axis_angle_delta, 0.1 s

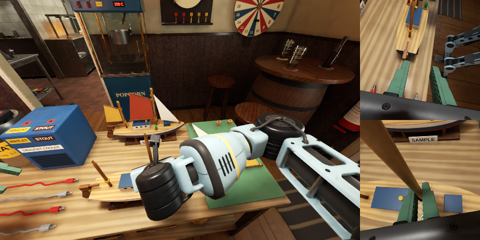R 436 48 195, 68 18 -71, 25 -97 0, 9. L 395 389 272, 0 -71 -71, -100 0 0, 34. Base. Head -8 39. Camera 189 -11 585, 77 -10 -63, -13 -99 0

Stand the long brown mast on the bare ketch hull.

right position: 0.0 0.0 -0.3; gripper: 0.7
head: 0.1 -0.1
